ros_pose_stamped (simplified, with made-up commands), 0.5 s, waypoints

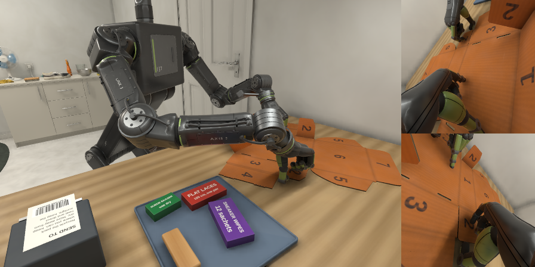R 603 -160 -1, 18 6 -98, 38 92 13, 26, tips 16 19 106, 16 75 108, 6 44 74, -10 40 66, -21 39 60. L 507 81 10, 8 4 -100, -64 77 -2, 76, tips 14 16 120, 15 -107 123, 6 -44 74, -10 -40 66, -22 -39 60. Base. Camera 610 -737 349, -42 83 -38, 90 44 -3
right_pose: {position: {x: 0.6035, y: -0.1596, z: -0.0006}, orientation: {x: 0.197, y: 0.976, z: 0.048, w: 0.084}}
right_gripper: {position: 0.0257}
right_thumb: {thumb_x: 0.0162, thumb_y: 0.0187, thumb_z: 0.1063}
right_index: {index_x: 0.0162, index_y: 0.0752, index_z: 0.1077}
right_middle: {middle_x: 0.0062, middle_y: 0.0436, middle_z: 0.0743}
right_ring: {ring_x: -0.0095, ring_y: 0.0404, ring_z: 0.0663}
right_little: {little_x: -0.0211, little_y: 0.0387, little_z: 0.0598}
left_pose: {position: {x: 0.5073, y: 0.0806, z: 0.0103}, orientation: {x: -0.341, y: 0.939, z: 0.005, w: 0.042}}
left_gripper: {position: 0.0763}
left_thumb: {thumb_x: 0.0144, thumb_y: 0.0157, thumb_z: 0.1200}
left_index: {index_x: 0.0152, index_y: -0.1074, index_z: 0.1230}
left_middle: {middle_x: 0.0060, middle_y: -0.0439, middle_z: 0.0745}
left_ring: {ring_x: -0.0101, ring_y: -0.0403, ring_z: 0.0660}
left_little: {little_x: -0.0216, little_y: -0.0392, little_z: 0.0597}
base: {forward: 0.0000, left: 0.0000, turn_left: 0.000}

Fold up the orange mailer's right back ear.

right_pose: {position: {x: 0.6048, y: -0.1526, z: -0.0019}, orientation: {x: 0.197, y: 0.976, z: 0.048, w: 0.083}}
right_gripper: {position: 0.0258}
right_thumb: {thumb_x: 0.0163, thumb_y: 0.0186, thumb_z: 0.1064}
right_index: {index_x: 0.0164, index_y: 0.0750, index_z: 0.1071}
right_middle: {middle_x: 0.0062, middle_y: 0.0437, middle_z: 0.0747}
right_ring: {ring_x: -0.0097, ring_y: 0.0402, ring_z: 0.0666}
right_little: {little_x: -0.0206, little_y: 0.0387, little_z: 0.0593}
left_pose: {position: {x: 0.5036, y: 0.0833, z: -0.0101}, orientation: {x: -0.340, y: 0.940, z: 0.017, w: 0.032}}
left_gripper: {position: 0.0765}
left_thumb: {thumb_x: 0.0167, thumb_y: 0.0159, thumb_z: 0.1206}
left_index: {index_x: 0.0182, index_y: -0.1076, index_z: 0.1230}
left_ring: {ring_x: -0.0101, ring_y: -0.0403, ring_z: 0.0661}
left_little: {little_x: -0.0211, little_y: -0.0388, little_z: 0.0590}
